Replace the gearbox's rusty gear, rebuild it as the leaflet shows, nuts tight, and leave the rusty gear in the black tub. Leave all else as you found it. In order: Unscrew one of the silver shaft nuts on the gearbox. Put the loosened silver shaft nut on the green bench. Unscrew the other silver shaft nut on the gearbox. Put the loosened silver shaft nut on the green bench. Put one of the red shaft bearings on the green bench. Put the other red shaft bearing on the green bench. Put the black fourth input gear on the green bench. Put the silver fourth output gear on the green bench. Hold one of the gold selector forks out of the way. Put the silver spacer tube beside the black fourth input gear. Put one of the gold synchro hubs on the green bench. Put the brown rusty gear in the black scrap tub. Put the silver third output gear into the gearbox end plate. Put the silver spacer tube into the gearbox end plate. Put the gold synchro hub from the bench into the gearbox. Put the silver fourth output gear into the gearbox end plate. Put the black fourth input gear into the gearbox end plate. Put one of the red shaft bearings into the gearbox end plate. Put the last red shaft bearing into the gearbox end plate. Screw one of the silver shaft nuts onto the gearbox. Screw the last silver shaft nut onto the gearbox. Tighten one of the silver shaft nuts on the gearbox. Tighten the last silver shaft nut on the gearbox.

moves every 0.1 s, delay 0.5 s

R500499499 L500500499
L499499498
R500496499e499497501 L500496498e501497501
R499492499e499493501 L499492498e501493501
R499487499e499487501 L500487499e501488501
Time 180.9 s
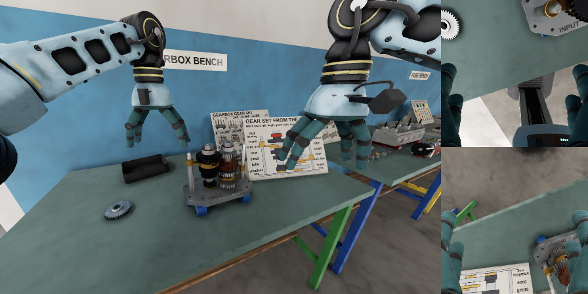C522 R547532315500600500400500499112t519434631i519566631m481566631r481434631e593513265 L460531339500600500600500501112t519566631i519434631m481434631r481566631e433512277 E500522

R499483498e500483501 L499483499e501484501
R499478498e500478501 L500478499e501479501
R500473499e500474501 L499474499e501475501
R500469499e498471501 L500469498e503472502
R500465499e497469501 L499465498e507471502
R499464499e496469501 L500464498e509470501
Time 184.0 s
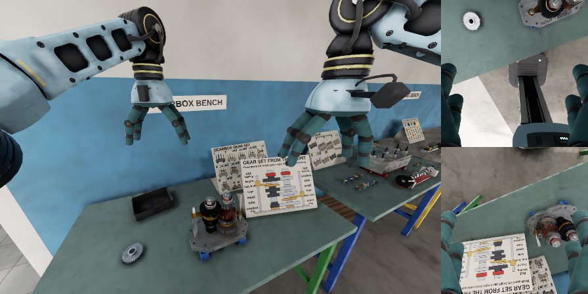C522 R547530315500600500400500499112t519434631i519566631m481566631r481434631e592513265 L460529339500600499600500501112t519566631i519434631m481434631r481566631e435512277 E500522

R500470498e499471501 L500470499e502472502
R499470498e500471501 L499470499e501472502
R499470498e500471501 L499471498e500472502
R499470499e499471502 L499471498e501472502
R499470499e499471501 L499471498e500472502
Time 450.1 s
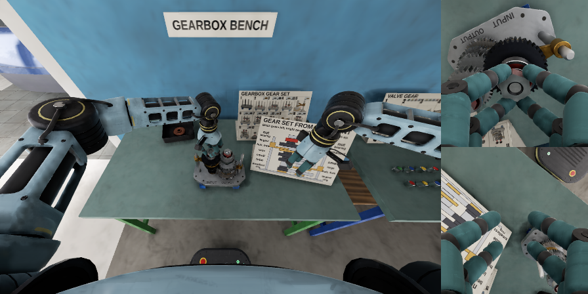C552 R563605314500600500418500443026t519479631i519521630m481522631r481479631e620542263 L488624343500600500409500542010t519515630i519489630m481494630r481510630e426551302 E500552

L498498500500576500500
L499498500500576500500
L499498501500576500500
L499498501501576500500
L499498501501576500500e502498501
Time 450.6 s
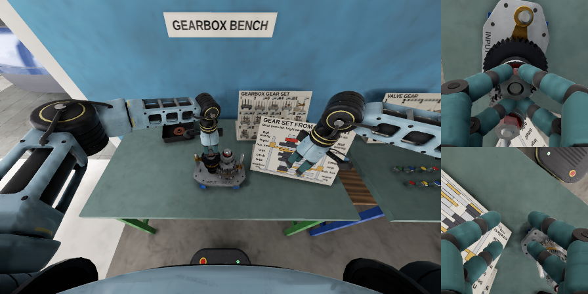C552 R563605314500600500418500443026t519479631i519521630m481522631r481479631e620542263 L488625343500600500486500599004t519511628i519491630m481496629r481508629e425553302 E500552

Re499498501 L500498501501576500500
L500498501501576500500
L500498501500576500500
L500498501500576500500
L501498500500577500500
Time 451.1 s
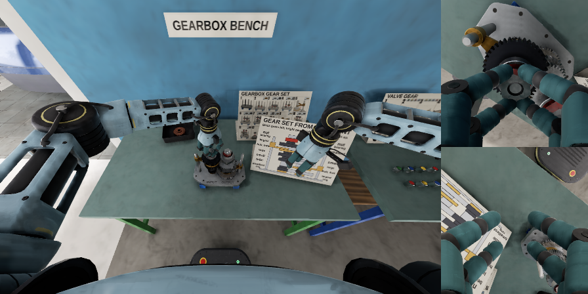C552 R564605314500600500418500443026t519479631i519521630m481522631r481479631e621542263 L488625343500600499576501565004t519511628i519491630m481496629r481508629e425553302 E500552

L501498500500577500500
L501498500500577499500
L501498500500576499500
L501498499500576500500
L501498499500576500500
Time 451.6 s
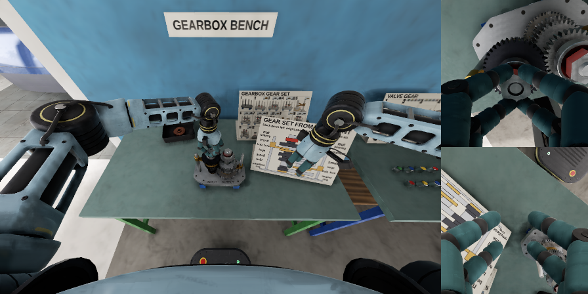C552 R564605314500600500418500443026t519479631i519521630m481522631r481479631e621541263 L488624343499600500592500461004t519511628i519491630m481496629r481508630e426553302 E500552

L501498498500576500500
L501498498500565500500t499495498i500516492m500513493r500484492
L501498498500545500500t499501500i500505497m500501498r500495497
L501498498500513500500t499508503i500493501m500488502r500508501
L500498498500477500500t499510502i500488501m500483502r500512501
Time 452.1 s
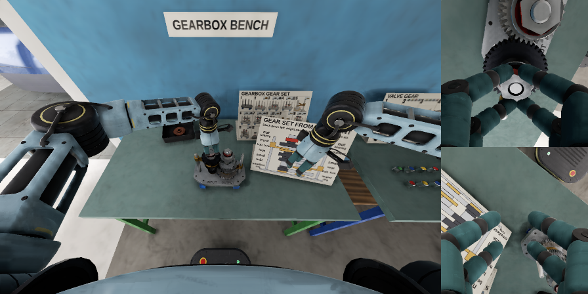C552 R564605314500600500418500443026t519479631i519521630m481522631r481479631e621541263 L488624343500600500516500401004t519511628i519491630m481497629r481508630e425553302 E500552

L500498498500449499500t499510503i500487502m500481503r500513502e502497501
L500499498500433499500m500485501r500511501
L499500499500427500500t500501501i500496501m500495501r500504501
L499500499500425500500t500499500r500501500
L498500499500424500500i500501500m500502500r500499500
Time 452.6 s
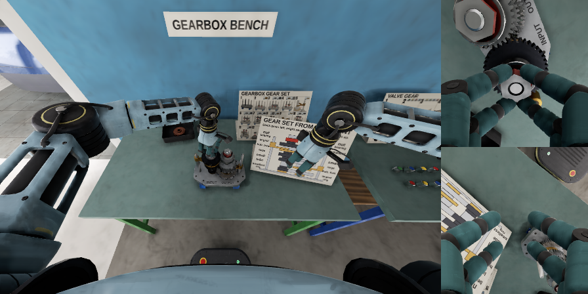C552 R564605313500600500418500443026t519479631i519521630m481522631r481479631e621541263 L488624343500600500454500411010t519515630i519489630m481492629r481511630e425554302 E500552

L499499498500424500500m500502500
L499499498501423500500
L499499498501423500500
L499499499501423500500
L499500499500424499500
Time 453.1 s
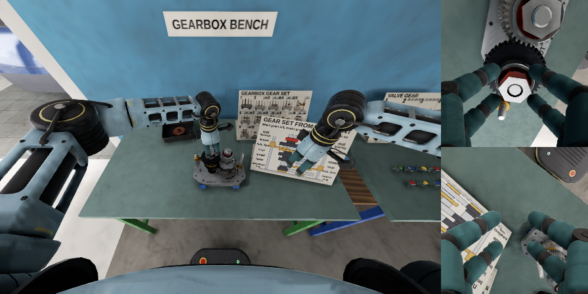C552 R563604314500600500418500443026t519479631i519521630m481522631r481479631e620541263 L488624343500600500538500408027t518521632i519478632m481477631r481522631e425552302 E500552

L499500499500424499500
L499500499500424499500
L499499499500424500500e503497501
L499499499500424500500
L499499499500423500500
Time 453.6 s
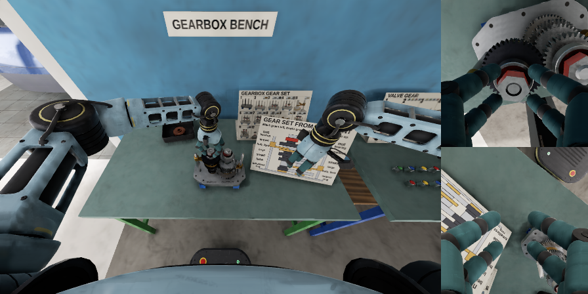C552 R563604314500600500418500443026t519479631i519521630m481522631r481479631e620541263 L488624343499600500599500484026t518521631i519479631m481479631r481522631e425552302 E500552

L499499498500423500500
L499499499500423500500
L498499499500424500500
L498500499500424500500
L499500499500424500500
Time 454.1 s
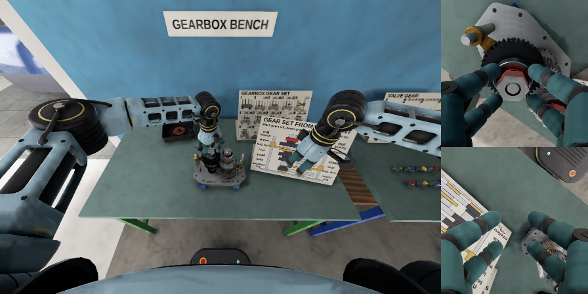C552 R564604314500600500418500443026t519479631i519521630m481522631r481479631e620541263 L488624343500600500574500568026t518521631i519479631m481479631r481522631e425552302 E500552

L499500499500424500500
L499499499500423499500
L499499498500423499500t500494500i500506500m500506500r500494500e501497501
L499499498500423499500
L499499498500436500500t500494500i500506500m500506500
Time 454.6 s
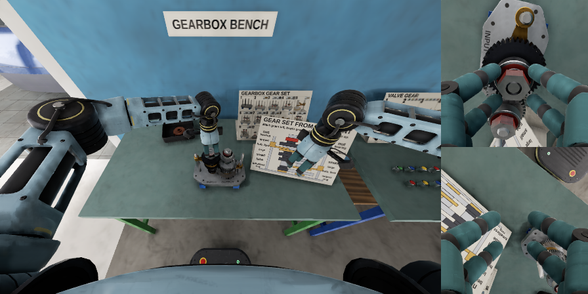C552 R564604314500600500418500443026t519479631i519521630m481522631r481479631e620541263 L488624343500600500481500598026t518521631i519479631m481479631r481522631e425552302 E500552

L499500499500457500500t500494500i500506500m500506500r500494500
Lt500499500i500506500m500506500r500494500
Li500506500m500506500r500494500
Li500506500m500506500r500494500
Lt500500499i500501499m500506499r500499499
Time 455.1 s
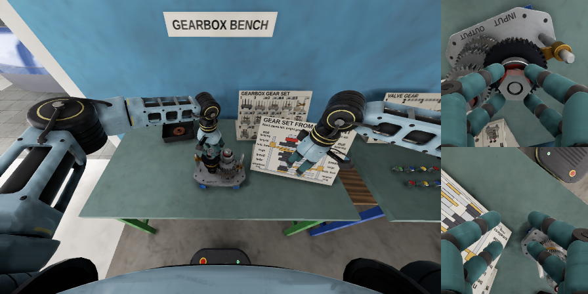C552 R564604314500600500418500443026t519479631i519521630m481522631r481479631e620541263 L488624343500600500407500536019t518517631i519482631m481482631r481518631e425551302 E500552

Lm500506499r500500499
L498499499500512500500t500493498i500510496m500508496r500490496
L498499499500534500500t500487495i500518492m500516492r500482492
L499499499500554500500t500483493i500525487m500521487r500475488
L499499499500568500500r500478488
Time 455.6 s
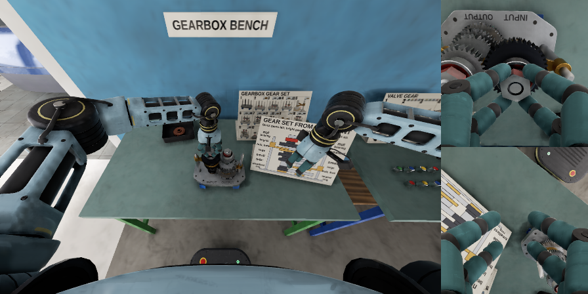C552 R563605314500600500418500443026t519479631i519521630m481522631r481479631e620541263 L488624343500600500400500499011t518516632i519489632m481490632r481512632e426551302 E500552

L499499499500573500500m500519489
L499499499501575500500t499490495i500522488
L499499499501576500500
L499498499501576500500
L499498500500576500500
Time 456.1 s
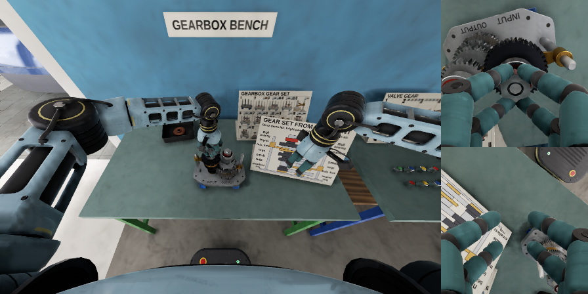C552 R563605314500600500418500443026t519479631i519521630m481522631r481479631e620541263 L488624343500600500406500533002t519510629i519491631m481495630r481508630e425551302 E500552

L499499500500576500500
L499499500500577500500
L499498500501577500500e502498501
L499498500501576500500
L499498500501576500500
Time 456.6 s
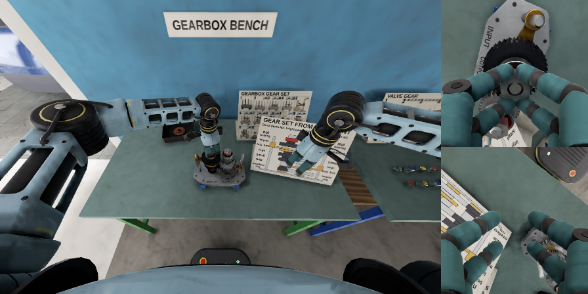C552 R564605314500600500418500443026t519479631i519521630m481522631r481479631e620541263 L488625343500600500466500594001t520509629i519491631m481495630r481508630e425553302 E500552

L499499500500576500500
L500499500500576500500
L500499500500576500500
L500498500500576500500
L500498500500577500500
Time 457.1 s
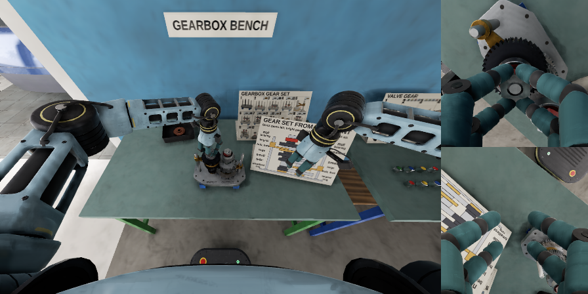C552 R564605314500600500418500443026t519479631i519521630m481522631r481479631e620541263 L488625343500600500562500578001t520509629i519491631m481495630r481508630e425553302 E500552

L501498500500577500500
L501498500500576499500
L501498500500576499500
L501498499500576499500
L501499499500576500500
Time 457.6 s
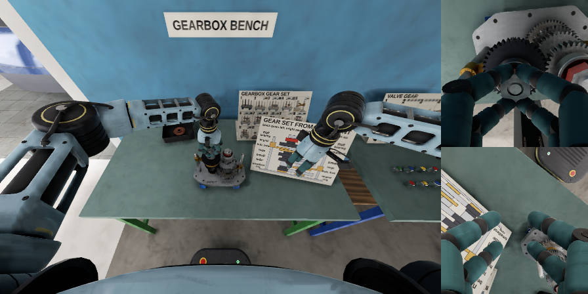C552 R564605314500600500418500443026t519479631i519521630m481522631r481479631e621541263 L488625343499600499598501480001t520509629i519492631m481495630r481508630e425553302 E500552

L501499499500576500500
L501498499500576500500e503499501
L501498498500565500500t499492497i500519490m500515492r500482491
L500498498500546500500t499500499i500507495m500503497r500494496
L500498498500513500500t499509502i500493500m500489501r500508500
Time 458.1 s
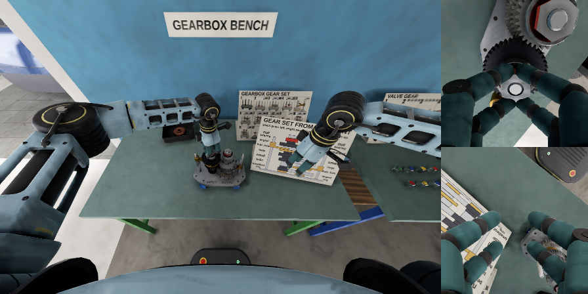C552 R564605314500600500418500443026t519479631i519521630m481522631r481479631e621541263 L488625343500600500535500406001t520509629i519492631m481495630r481508630e425554302 E500552

L500498498500478500500t499512502i500487501m500484502r500512501
L500498498500450500500t499512502i500486501m500483502r500514501
L500499498500433500500m500487501r500512501
L499500499500426499500t500502500i500496500m500495500r500505500
L499500499500424499500m500499500r500501500e502498501
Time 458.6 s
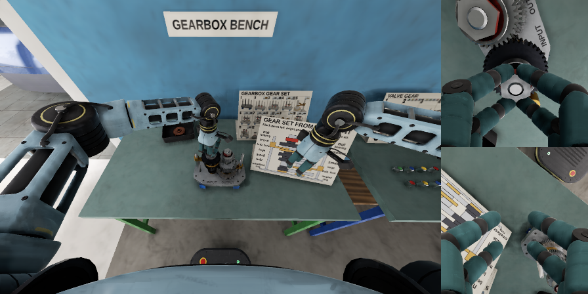C552 R564604314500600500418500443026t519479631i519521630m481522631r481479631e621541263 L488624343500600500453500411003t520510629i519491630m481494630r481509630e425553302 E500552

L498500499500424499500t500499500i500501500m500502500r500498500
L498500499500424500500
L499499498500424500500
L499499498500424500500
L499499498500424500500
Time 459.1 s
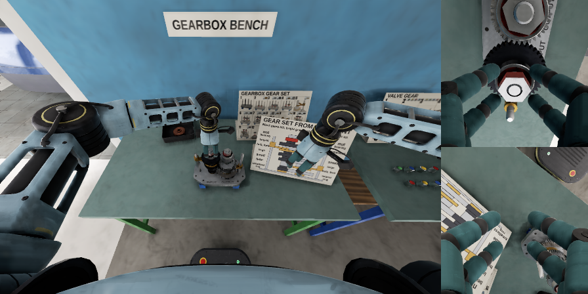C552 R563604314500600500418500443026t519479631i519521630m481522631r481479631e620541263 L488624343500600500519500402028t519522631i519478631m481477631r481523631e425554302 E500552

L499500499500423500500
L499500499500423500500
L499500499500423500500
L499499499500424500500
L499499499500424500500
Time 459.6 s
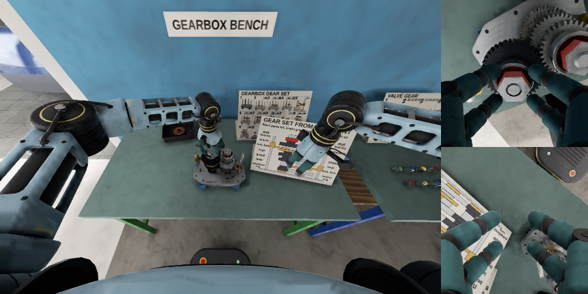C552 R563604314500600500418500443026t519479631i519521630m481522631r481479631e620541263 L488624343500600500593500464027t519521631i519479631m481479631r481521631e425553302 E500552

L499499499500424500500e503497501
L499499499500424500500
L499499498500424500500
L499500498500423500500
L499500498500423500500
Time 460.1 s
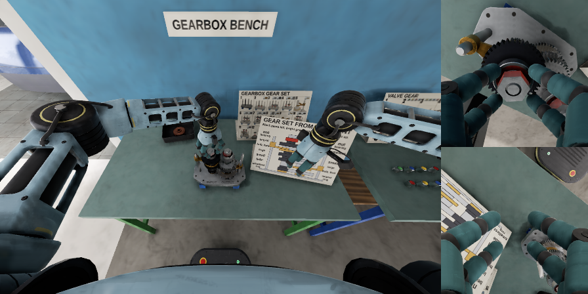C552 R564604314500600500418500443026t519479631i519521630m481522631r481479631e620541263 L488624343500600500580500560027t519521631i519479631m481479631r481521631e425553302 E500552

L499500499500423500500
L499499499500424500500
L499499499500424500500
L499499499500424500500t500495500i500505500m500505500r500495500
L499499499500423499500
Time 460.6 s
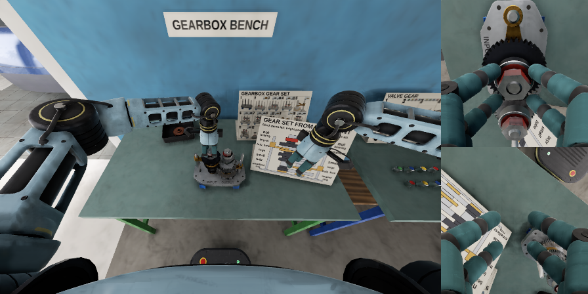C552 R564605314500600500418500443026t519479631i519521630m481522631r481479631e620541263 L488624343500600500492500600027t519521631i519479631m481479631r481521631e425552302 E500552

L498499499500435499500t500495500i500505500m500505500r500495500e500497501
L498499499500457499500t500495500i500506500m500505500r500495500
Lt500499500i500505500m500505500r500495500
L499500499500492500500t500501500i500505500m500505500r500495500
Li500506500m500505500r500495500
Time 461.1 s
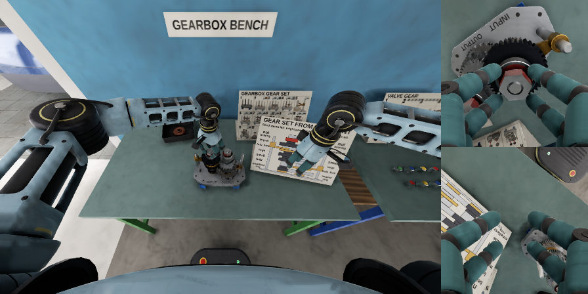C552 R564605314500600500418500443026t519479631i519521630m481522631r481479631e620541263 L488624343500600500416500555025t519521631i519479631m481480631r481521631e426552302 E500552

Li500506500m500505500r500495500
Li500500499m500505500r500499500
L499500499500512500500m500506500
L499500499500533500500t500497499i500506498m500504498r500495498
L499500498500554500500t500492497i500515494m500511494r500486494
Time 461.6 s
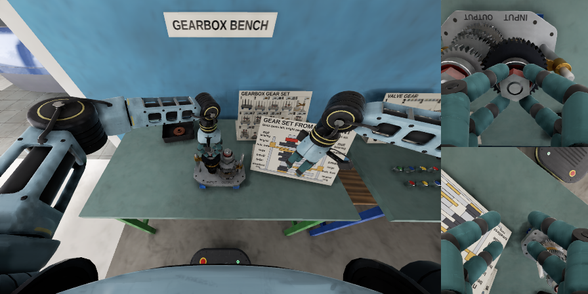C552 R564605314500600500418500443026t519479631i519521630m481522631r481479631e620541263 L488624343500600500400500500013t519516631i519487631m481488631r481513631e425551302 E500552

L499499498500568500500t500489496i500520492m500515492r500481492
L498499499501573500500t500489495i500520490m500516491r500481490
L498499499501575500500t500490496i500521490m500517491r500480490
L498499499501576500500t500489495i500522488m500518489r500479488
L498499500500576500500t499490496
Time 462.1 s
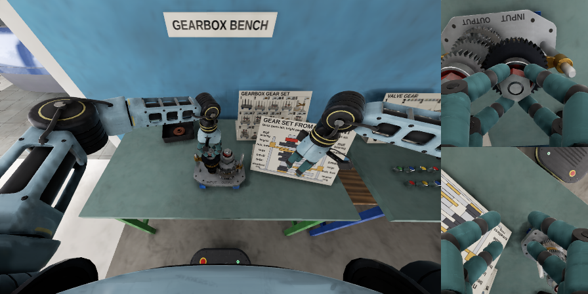C552 R563605314500600500418500443026t519479631i519521630m481522631r481479631e620541263 L488625343500600500401500517012t519516631i519488631m481493631r481511631e426551302 E500552

L498499500500576500500
L498498500500576500500
L499498500501576500500
L499498501501576500500
L499498501501576500500
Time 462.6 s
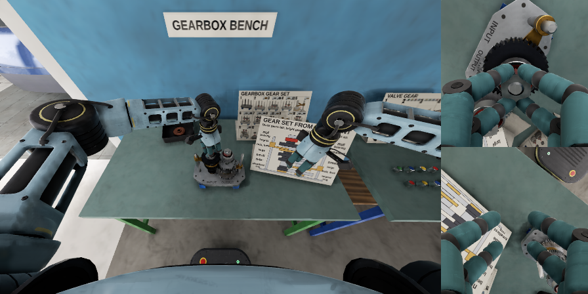C552 R563605314500600500418500443026t519479631i519521630m481522631r481479631e620541263 L488625343500600500457500590003t520510629i519492631m481495630r481508631e425552302 E500552

L499498501501577500500e502498501
L500498501501577500500
L500498501501577500500
L500498501500576500500
L500498501500576500500
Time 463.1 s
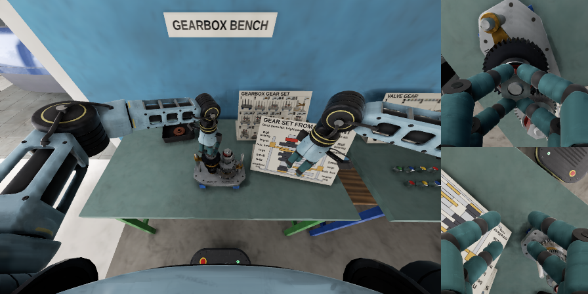C552 R563605314500600500418500443026t519479631i519521630m481522631r481479631e620541263 L488625343500600499545501589002t519510629i519492631m481495629r481508630e425553302 E500552

L501498500500576500500
L501498500500576499500
L501498500500576499500
L501498500500576500500
L501498499500576500500
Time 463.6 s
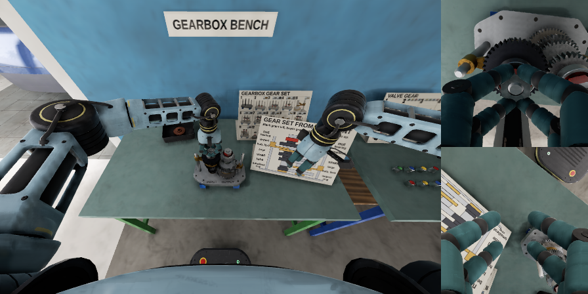C552 R564604314500600500418500443026t519479631i519521630m481522631r481479631e621541263 L488624343499600500600501500002t519510629i519492631m481495629r481508630e426553302 E500552

L501498499500576500500e503498501
L501498499500577500500
L501498498500577500500
L501498498500565500500t499493497i500519490m500515492r500482491
L501498498500545500500t499500500i500507496m500503497r500494496
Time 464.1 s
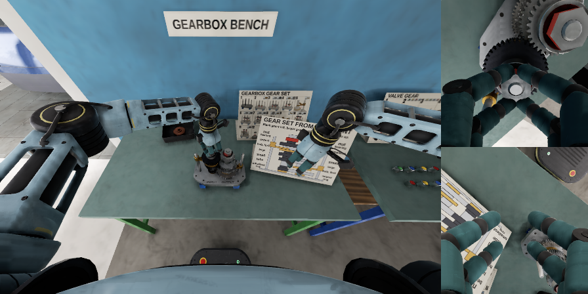C552 R564604314500600500418500443026t519479631i519521630m481522631r481479631e621541263 L488624343500600500553500415002t519510629i519492631m481496629r481508630e425553302 E500552

L500498498500513500500t499508502i500492500m500489501r500508500
L500498498500477500500t499510502i500487500m500484501r500513500
L500498498500449500500t499511502i500486501m500482502r500513501
L500499498500433500500i500489500r500512500
L499500499500427500500t500502500i500496500m500495500r500504500
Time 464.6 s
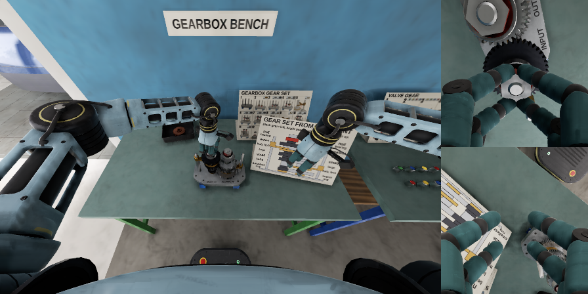C552 R564604314500600500418500443026t519479631i519521630m481522631r481479631e621541263 L488624343500600500461500408002t519510629i519492631m481495629r481508631e425553302 E500552

L498500499500425499500
L498500499500424499500i500501500m500501500r500498500
L498500499501424499500m500501500
L499499498500423500500e503497501
L499499498500423500500
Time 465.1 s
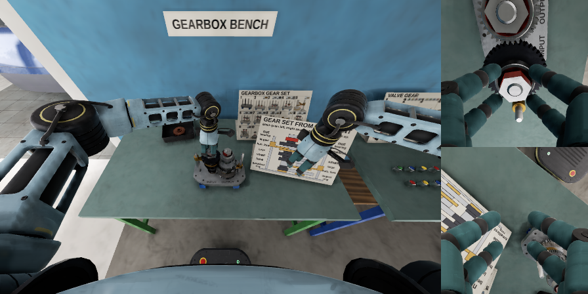C552 R563604314500600500418500443026t519479631i519521630m481522631r481479631e620541263 L488624343500600500499500400028t518522631i519478631m481478631r481522631e425553302 E500552

L499499499500423500500
L499500499500424500500
L499500499500424500500
L499500499500424500500
L499499498500424500500
